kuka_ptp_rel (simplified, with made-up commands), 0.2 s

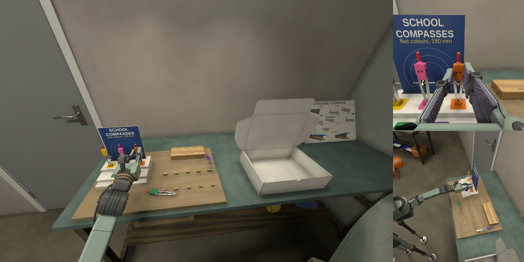R joints -75 45 82 131 153 37 -24, 799 -56 157, 90 -43 -1, -43 -90 -1, 19. Torso joints 614. Base. Camera 233 -47 567, 73 -45 -51, -52 -85 0

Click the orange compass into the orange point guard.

PTP_REL {A1 -0.12, A2 -0.11, A3 0.16, A4 -0.02, A5 0.07, A6 -0.15, A7 0.09}
GRIP(29.6)
